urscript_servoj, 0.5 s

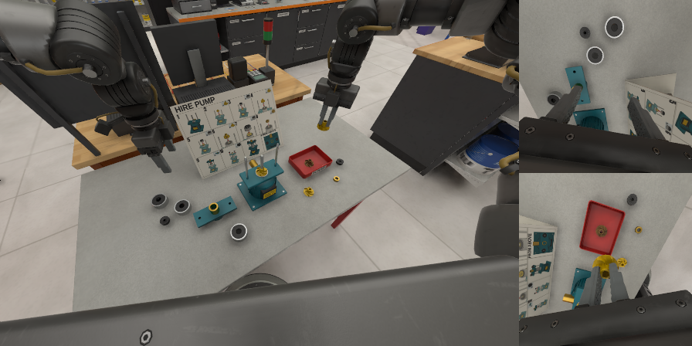R joints 121 27 -123 86 -75 29 1, 582 -279 256, 0 0 -100, -59 -81 0, 14. L joints 122 29 -115 112 -71 22 83, 490 215 237, 0 0 -100, 100 4 0, 74. Torso joints 720. Base. Head -6 53. Camera 124 -8 608, 60 -7 -79, -11 -99 0
servoj([2.1180, 0.4715, -2.1446, 1.5031, -1.3006, 0.5039, 0.0223]) # right
rq_move(223) # right
servoj([2.1237, 0.5065, -2.0079, 1.9635, -1.2434, 0.3812, 1.4543]) # left
rq_move(83) # left
set_torso([0.720])
set_base([0.000, 0.000, 0.0000])
set_head([-0.1116, 0.9176])

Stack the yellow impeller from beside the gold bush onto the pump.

servoj([2.1195, 0.4705, -2.1450, 1.5008, -1.3021, 0.5056, 0.0206]) # right
rq_move(239) # right
servoj([2.0147, 0.7224, -2.1410, 1.9852, -1.1995, 0.1910, 1.3112]) # left
set_torso([0.718])
